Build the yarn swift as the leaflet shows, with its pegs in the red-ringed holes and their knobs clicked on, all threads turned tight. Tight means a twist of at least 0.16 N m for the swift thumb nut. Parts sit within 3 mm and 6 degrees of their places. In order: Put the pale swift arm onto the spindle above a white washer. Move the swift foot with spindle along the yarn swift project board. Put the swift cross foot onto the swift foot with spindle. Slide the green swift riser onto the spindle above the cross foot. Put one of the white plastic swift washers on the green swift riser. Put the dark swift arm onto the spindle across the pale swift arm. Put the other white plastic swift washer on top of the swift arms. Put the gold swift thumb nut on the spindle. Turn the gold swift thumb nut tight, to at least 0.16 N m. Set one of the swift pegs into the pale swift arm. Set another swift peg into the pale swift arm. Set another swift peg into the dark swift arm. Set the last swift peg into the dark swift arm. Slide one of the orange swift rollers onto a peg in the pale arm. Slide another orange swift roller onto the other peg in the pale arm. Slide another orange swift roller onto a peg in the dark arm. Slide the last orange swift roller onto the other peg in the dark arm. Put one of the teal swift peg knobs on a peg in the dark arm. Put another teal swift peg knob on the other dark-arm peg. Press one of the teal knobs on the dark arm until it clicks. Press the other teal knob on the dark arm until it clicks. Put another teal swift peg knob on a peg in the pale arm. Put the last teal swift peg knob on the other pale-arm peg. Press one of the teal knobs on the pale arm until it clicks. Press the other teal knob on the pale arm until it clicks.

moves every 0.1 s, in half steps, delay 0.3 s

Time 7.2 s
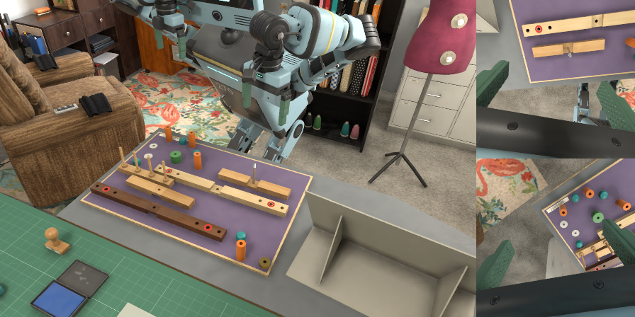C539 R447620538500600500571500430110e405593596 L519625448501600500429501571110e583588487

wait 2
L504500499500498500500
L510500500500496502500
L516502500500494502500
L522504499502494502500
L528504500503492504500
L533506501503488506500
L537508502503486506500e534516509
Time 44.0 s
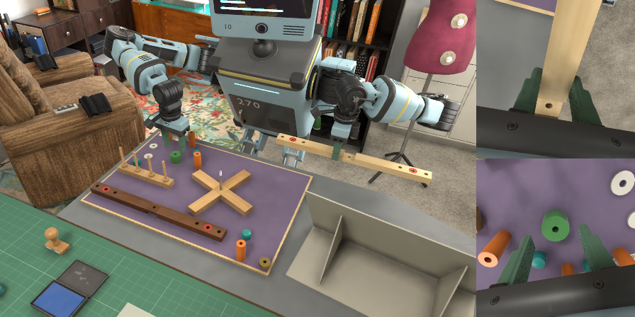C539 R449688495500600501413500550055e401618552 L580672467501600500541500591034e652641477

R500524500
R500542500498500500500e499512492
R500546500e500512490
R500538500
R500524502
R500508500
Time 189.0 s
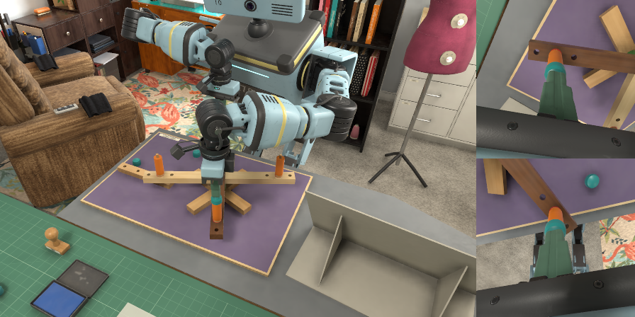C539 R489659500500600499409500542000e423599539 L490659410499600500508500600000e561619436

hold
R496512499 L501520496
R496494499 L501500496
R497486496 L499490496
R500488498 L498488500
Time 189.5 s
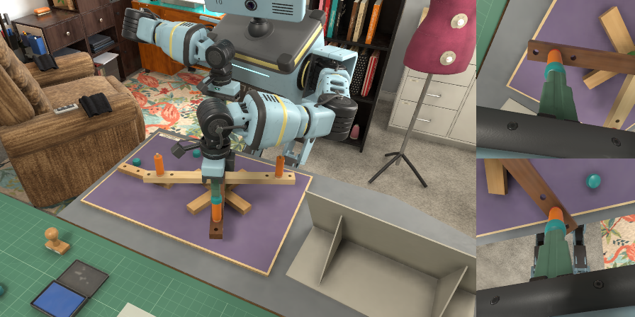C539 R489660500500600499409500542000e423599539 L490659410499600499508501600000e561619436

L500492502
R500498502
hold
hold
hold
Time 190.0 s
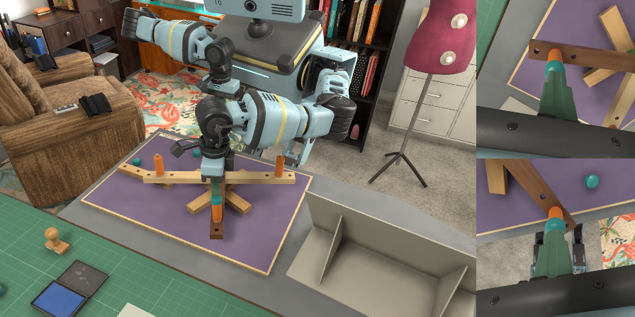C539 R489658500500600500409500542000e423598539 L490658410500600500508500600000e560619436

R500500500
R500500498
hold
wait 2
R484486498500500500540 L498480512500504500540
R463476496500500500540 L492460530500508500540
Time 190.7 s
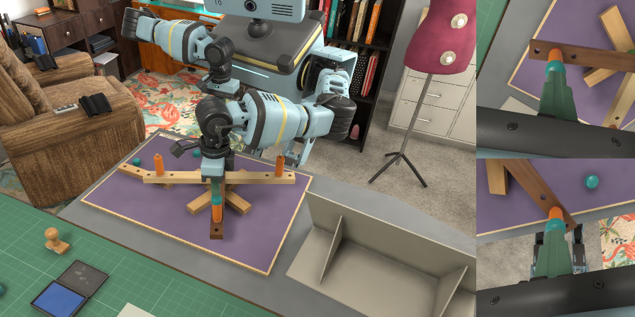C539 R489658500500600500409500542000e423598539 L490658409500600500508500600000e560619436

R425490489500500500540 L481452564500518500537e497474505
R390516485 L475462597500528500500e495472507
R374538483 L469474616500534500500
R374548483 L468488620500536500500
R376556483 L471498624502538500500
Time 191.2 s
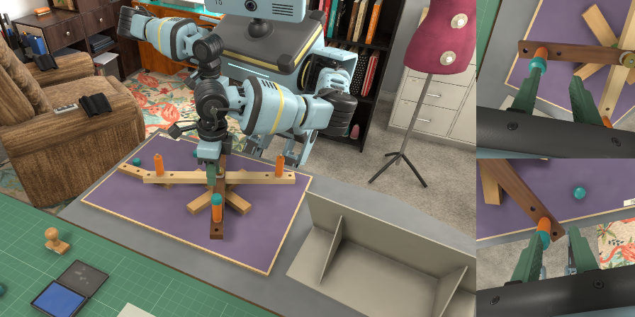C539 R474656498500600500409500542045e415601547 L487649422500600500521500598045e560614437

R378558484 L473506624502538498500
R378562484 L469514626502538498500e455500513
R382566484 L468522622502536500500e452502516
R386572483 L470528622502534500500e448504518
R395576486 L472538618502534500500e443510521
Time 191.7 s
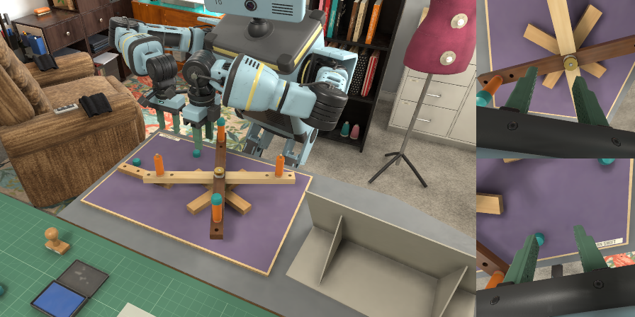C539 R438672493500600500409500542045e403614560 L478649458500600500556500583045e551613440

R419566488 L471544614500534502500
R448556492e496522503 L474558609500532500500
R477530493 L477572599500530500500
L479586588502526500500
R502502500 L484602569502520500500
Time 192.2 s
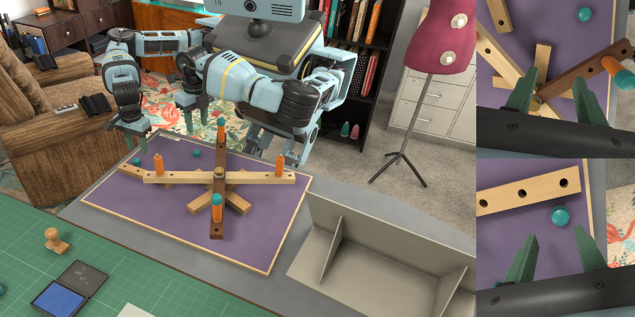C539 R417689490501600500409500542045e399624564 L471660486500600499577500564045e535616446

L489608548500514502500
L496594525500508502500
L499570508e494532503
L500538500
hold
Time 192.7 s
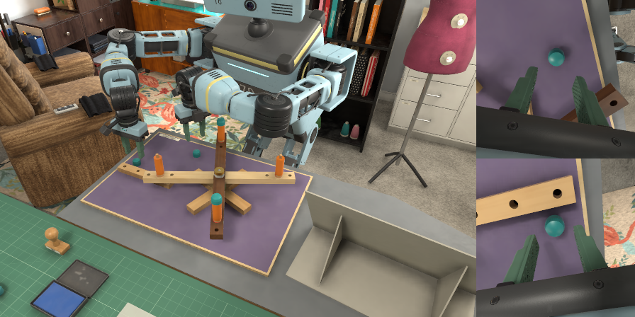C539 R416690490500600500409500542045e399624564 L467685502500600500586500550045e525630452

hold
hold
R500522500 L502522498
R500544500 L502544498
R500550498 L500550498
R500538498 L500540498
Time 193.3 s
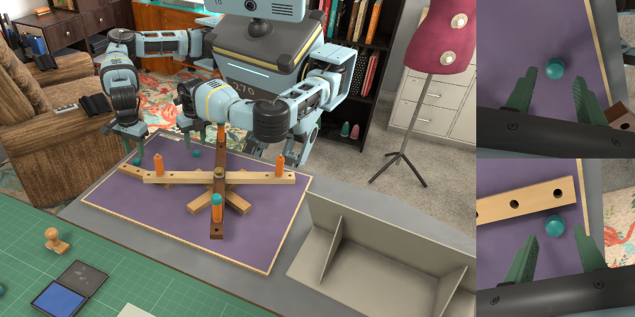C539 R416692490500600500409500542045e399625564 L467692502500600500586500550045e525632452

R500520500 L500522500
hold
R500500500 L500500500
hold
R500500500502500500460 L500500498500500500460
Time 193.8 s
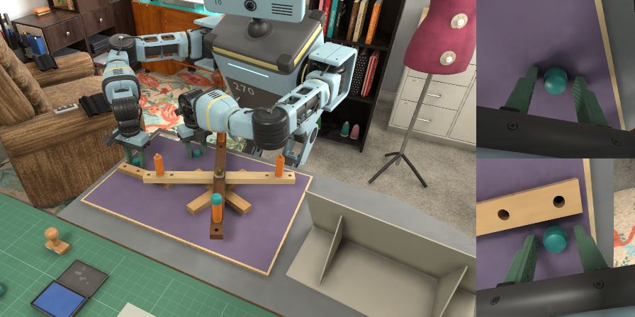C539 R416700490500600500409500542045e399629563 L467700502500600500586500550045e525637452

R500500500502500500460 L500500500500500500460
R500500500500500500464 L500500500500500500462
hold
R500496500 L500496500
R502470498 L500474500
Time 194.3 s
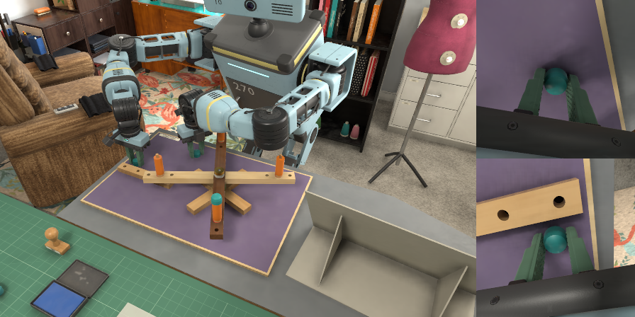C539 R416700490500600500409500542027e399629563 L467700502500600500586500550027e525638452

R505438493 L498446500
R519408479500502500500 L500416500
R532390461500506500500 L504392497e506436497
R544386445500508500500 L516382487e517432491
R553390435502508500500 L531384477e530438485
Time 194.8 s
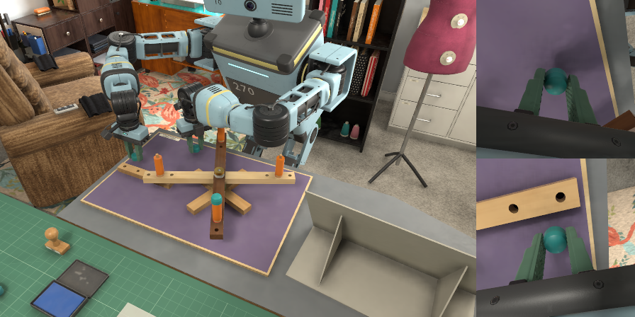C539 R417688488500600500410500543027e400624562 L467690502500600500586500550027e525632451

R560398428502510500500 L547394464502500498500e551444474
R563406423500512502500 L564408454
R566416417498512502500 L577422446
R568428417498512500500 L584434440
R558458430500510500500e548486456 L589448434e600480464
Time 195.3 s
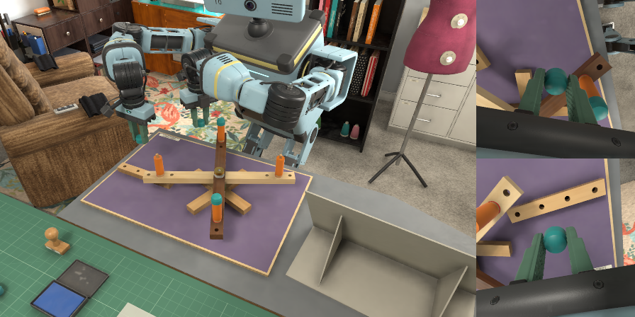C539 R431660470500600501414500551027e413611544 L477660495500600500587500550027e536616446

R543486451500506500500e560492454 L595458431e617466472
R520502473 L597470430e626478476
L598478428e623498483
L598484428
L598492428e626510501
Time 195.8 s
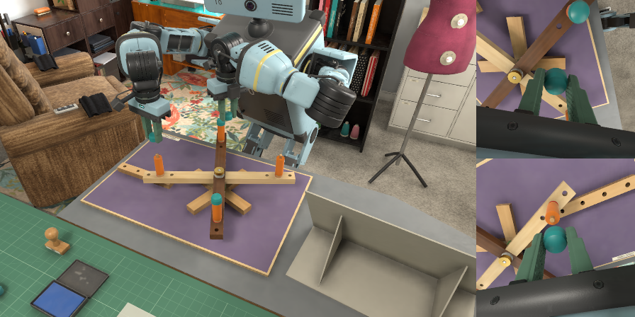C539 R445650455500600501417500557027e430606529 L501647477500600500587500550027e565609437

L600504428e631514510
L597512430e620526516
L575522448e590528517
L547528466
L522520484
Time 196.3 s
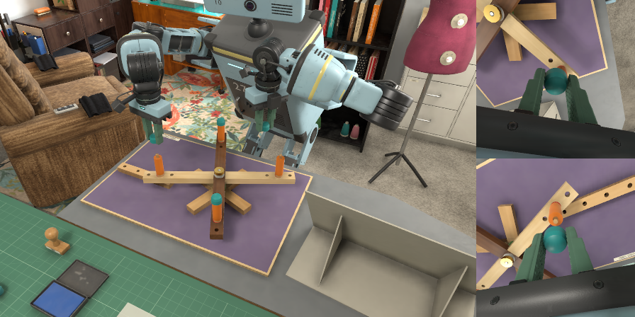C539 R445650455500600500417500556027e430606529 L530646457500600501586500550027e598614438

L505508495
hold
hold
hold
R500518500 L502520502
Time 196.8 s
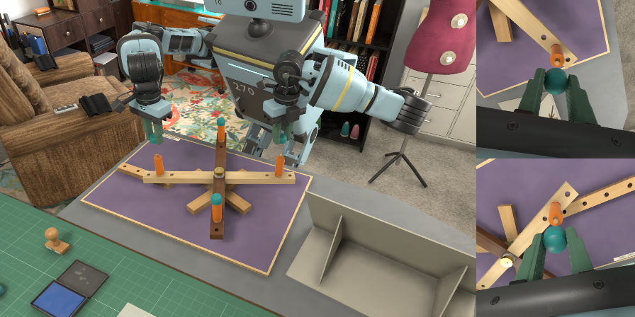C539 R444650455500600501417500556027e430606529 L534650454501600500587499550027e606617440

R500536500 L504540501
R498544500 L504548501
R498540500 L502544500
R500532500 L502534500
R500522500 L502522500
R500516500 L500516500
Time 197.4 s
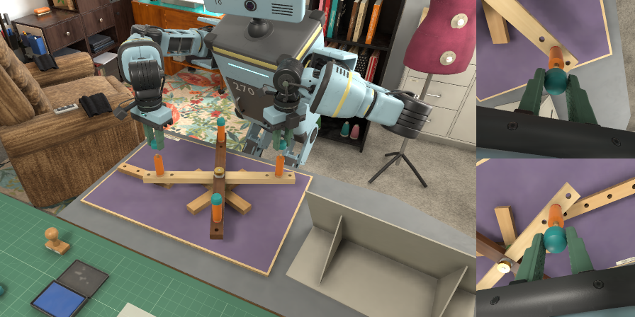C539 R444657455500600501417500557027e428610529 L535657454501600500587499550027e608621440

R500514500 L500514500
R500514500 L500514500
R500514500 L500512500
L500508500
hold
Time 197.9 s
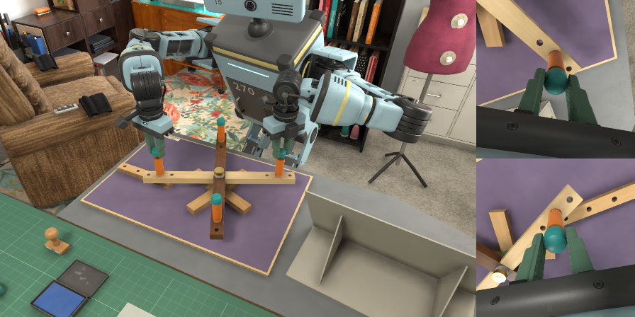C539 R444662455500600501418500557027e427612529 L535663454501600500586499550027e609623440

hold
hold
R500500500500500500518 L500500500500500500518
hold
hold
hold
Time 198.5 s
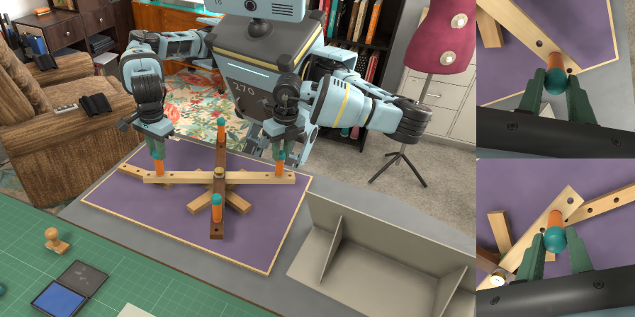C539 R444664455500600501418500557027e427613529 L535664454501600500586499550030e609624440

R500486500 L500492500
R500460500 L500474500
R500452500500506500500 L498462500
R500470500498516500500 L498462500
R498490498498518500500 L498476500
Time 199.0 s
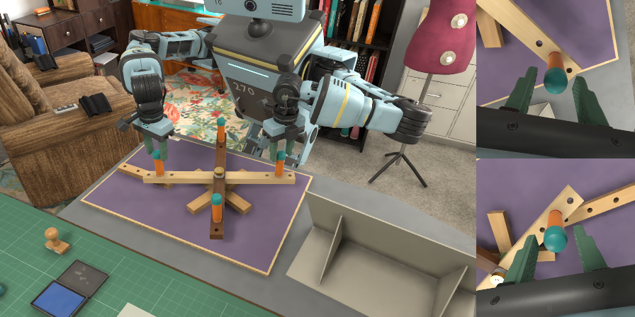C539 R444662455500600501418500557045e428611529 L535663454501600501586499550045e608623440

R498498498 L498490500
hold
hold
hold
hold
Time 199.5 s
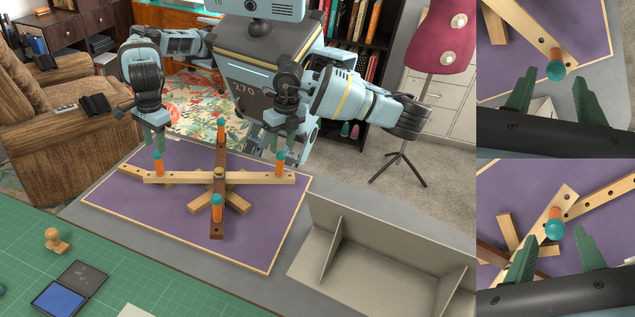C539 R444656454500600500423500564045e428609529 L534657454501600500586499550045e607621440

R500500500500500500460 L500500500500500500460
R500502500500500500460 L500502502500500500460
R502512502500500500460 L502510502500500500461
R502522502 L502520502e509502503
R502524502 L502522500
R500522500 L502520500
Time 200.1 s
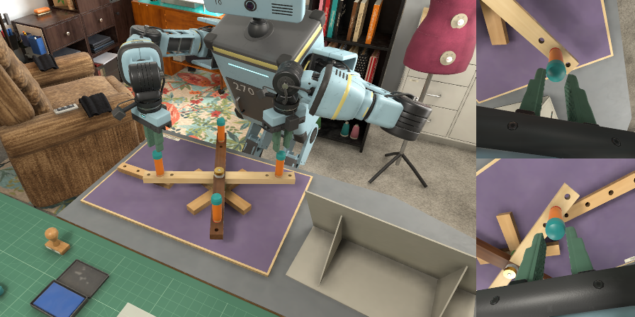C539 R444658455500600500423500564005e428610529 L535658455501600500586499550004e607621440

R500524500 L500522500
R498530498 L500526498
hold
R498526498
R498510498 L500504498
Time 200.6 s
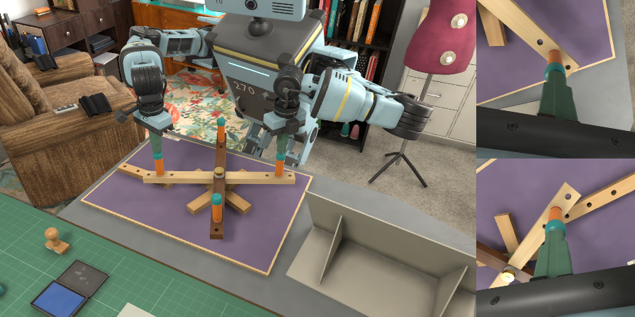C539 R445659455500600498423501564000e427610530 L535660455500600499586500550000e608622440

R498494498 L500488498
R499490496 L500486498
R502488500
L502496502
hold
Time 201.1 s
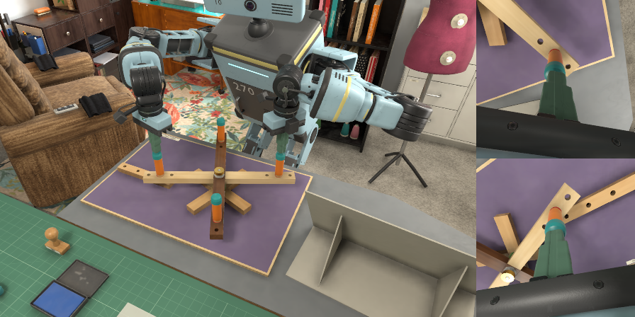C539 R444658454500600500423500564000e428610529 L535658455501600500586499550000e608621440

hold
hold
R497488523500500500540 L508474485500500500540
R496472551500500500540 L517444467500500500540
R494454582500500500540 L525412450500500502540
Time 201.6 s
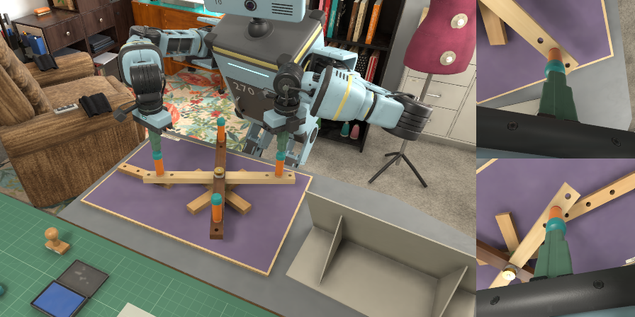C539 R445657455500600500423500564000e428610529 L535658455501600500586499550000e608621440

R494448602500500500540 L529400441500500500540e512470510
R493442610500500498536 L530414445498500500540e510464513
R494442616502500498500e452464592 L524440458498500500528e508470511
R494442618 L512470476
R494446616 L503492491
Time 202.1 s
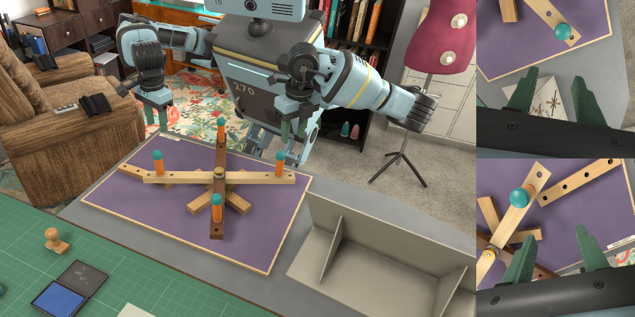C539 R443644480500600499423501564069e414602547 L542635441500600500586500550064e611615443

R492450619
R491460615
R494480592
R498500563
R499508533
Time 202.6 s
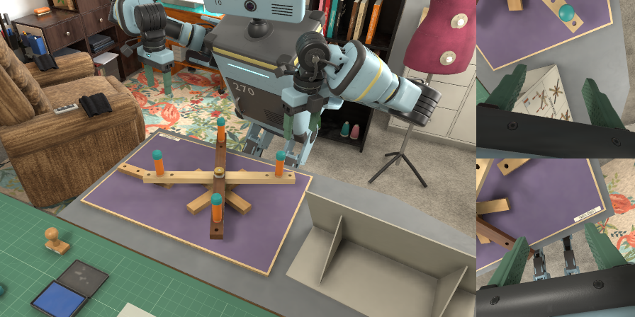C539 R441633508500600499423500564070e404596573 L543633439500600500586500550070e612613443

hold
hold
hold
hold
hold
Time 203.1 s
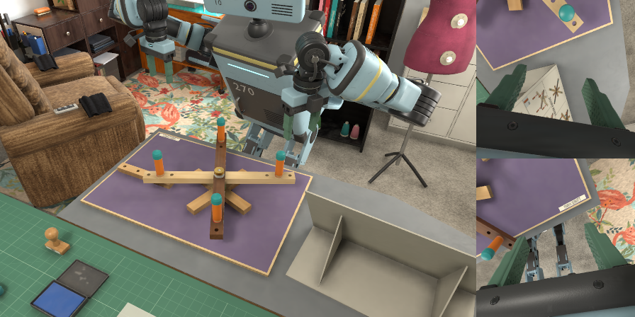C539 R441633516500600500423500564070e402598580 L543633439500600500586500550070e612613443

hold
hold
hold
hold
hold
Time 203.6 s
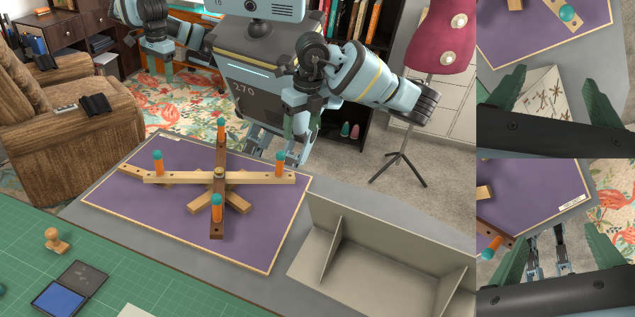C539 R441633516500600500423500564070e402598580 L543633439500600500586500550070e612613443

hold
hold
hold
hold
hold
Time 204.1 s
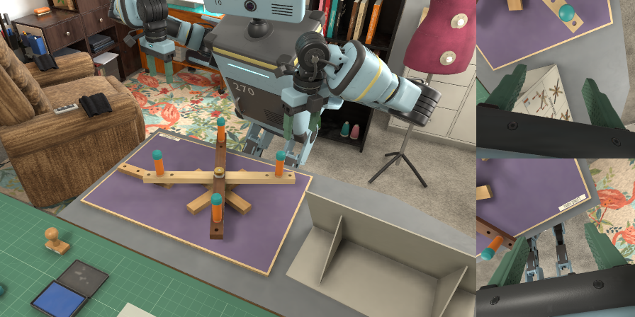C539 R441633516500600500423500564070e402598580 L543633439500600500586500550070e612613443

done
